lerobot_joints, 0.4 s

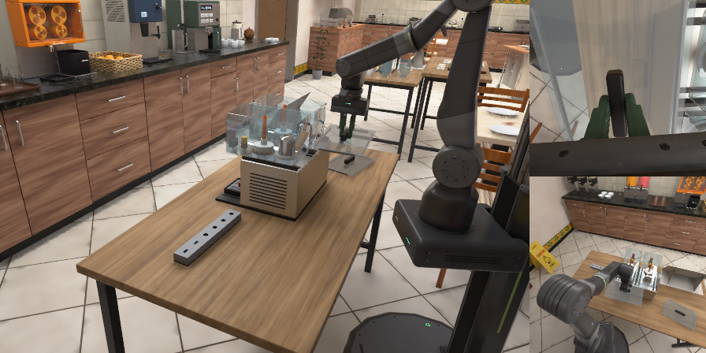R joints 30 14 104 0 62 80, 335 -230 306, 0 0 -100, 94 -34 0, 17. Torso joints 455. Base. Camera 563 1027 714, 2 -91 -42, -100 -4 4
{"j1.pos": 29.6, "j2.pos": 14.3, "j3.pos": 103.8, "j4.pos": 0.2, "j5.pos": 61.8, "j6.pos": 80.3, "grip.pos": 16, "t1.pos": 454.6, "forward.pos": 0.0, "left.pos": 0.0, "turn_left.pos": 0.0}

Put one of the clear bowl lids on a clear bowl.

{"j1.pos": 29.0, "j2.pos": 10.3, "j3.pos": 93.4, "j4.pos": 0.0, "j5.pos": 76.2, "j6.pos": 76.7, "grip.pos": 0, "t1.pos": 454.7, "forward.pos": 0.0, "left.pos": 0.0, "turn_left.pos": 0.0}
